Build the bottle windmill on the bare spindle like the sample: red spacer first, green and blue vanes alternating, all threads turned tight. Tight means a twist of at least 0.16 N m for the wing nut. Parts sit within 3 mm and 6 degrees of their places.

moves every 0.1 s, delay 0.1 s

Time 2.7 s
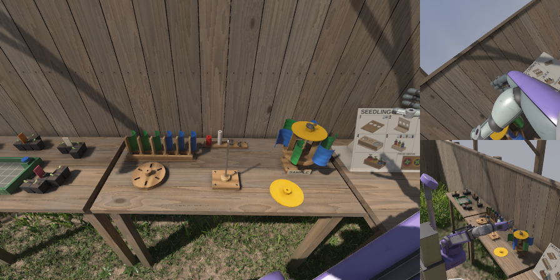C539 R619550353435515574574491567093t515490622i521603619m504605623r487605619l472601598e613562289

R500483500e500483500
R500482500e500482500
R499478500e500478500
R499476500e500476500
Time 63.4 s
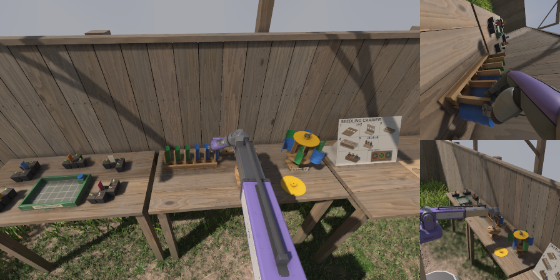C539 R505688454493584555400497492011t515536622i524562623m506561623r491531578l482532570e536642407

Rt500505500i500496500m500494500
Rt500505499m500496499
Rt500500499i500500501m500499499
Ri500499500
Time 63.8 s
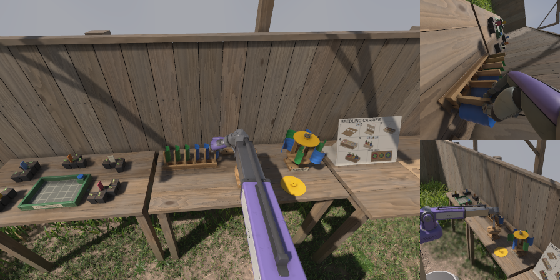C539 R505688454493584555400497492006t515537623i524558622m506557624r491531578l482532570e536642407

Ri500496499
Ri500495499
Ri500499500
Rt501507498i499498500m500496499l500500499
Rt502513496i498496499m499494498r501499496l501500497
Rt502516494i498493498m499492497l502499496
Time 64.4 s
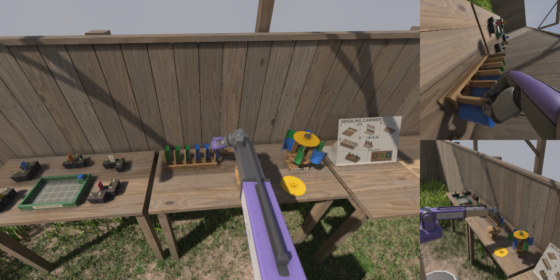C539 R505688454493584554400497492005t515537622i524557622m506557623r491531578l482532569e536642407

Rm499492496r500499496
Ri499492498r500499496l502500496
Rm500492496r500499496l501499496
Rr500499496
Rr500499496l501499496
Rr500499496l501500496
